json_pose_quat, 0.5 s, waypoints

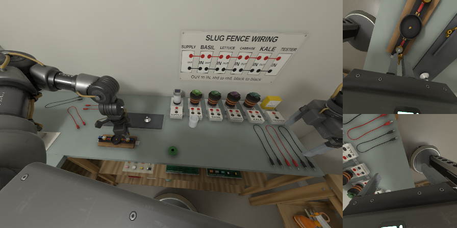R 428 -355 271, 0 0 -100, -100 -7 0, 110. L 383 329 84, 0 1 -100, 92 40 0, 12. Base. Camera 126 19 616, 64 16 -75, 24 -97 0
{"right": {"position": [0.428, -0.355, 0.271], "rotation": [0.002, -0.731, 0.682, 0.001], "gripper": 0.110}, "left": {"position": [0.383, 0.329, 0.084], "rotation": [0.002, -0.548, -0.836, -0.003], "gripper": 0.012}, "base": [0.000, 0.000, 0.000]}

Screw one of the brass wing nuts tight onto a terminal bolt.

{"left": {"position": [0.380, 0.328, 0.081], "rotation": [0.001, -0.530, -0.848, -0.004], "gripper": 0.000}}
